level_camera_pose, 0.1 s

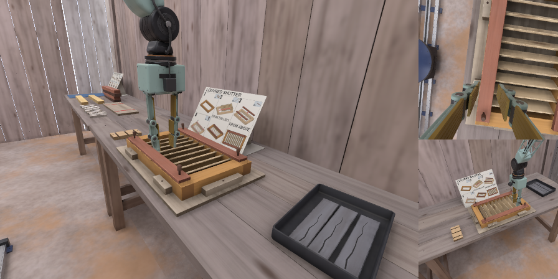R -142 247 656, -1 100 1, 79 0 61, 44. Camera 388, 1 34 94, 100 -3 0
R465562414499600501579500561044

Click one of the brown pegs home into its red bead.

R473562404500600500579500561011
